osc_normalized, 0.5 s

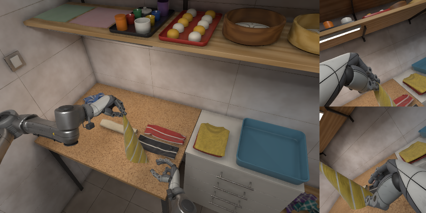R 563 -131 990, 17 95 -25, 98 -17 0, 32, tips 15 27 134, 26 75 135, 7 75 135, -11 44 71. L 642 53 1200, 43 -35 -84, -87 9 -48, 0, tips 17 -43 136, 27 -51 135, 8 -53 136, -11 -47 60. Base. Camera 176 -370 1806, 64 33 -69, 41 -91 -5

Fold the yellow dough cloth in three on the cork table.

[0.000, 0.000, 0.000, 0.000, 0.000, 0.000, 0.39, 0.000, 0.000, 0.000, 0.000, 0.000, 0.000, 0.000, 0.000, 0.000, 0.000, 0.000, 0.000, 0.000, 0.000, 0.000, 0.000, 0.000, 0.000, 1.00, 0.000, 0.000, 0.000, 0.000, 0.000, 0.000, 0.000, 0.000, 0.000, 0.000, 0.000, 0.000, 0.000, 0.000, 0.000]
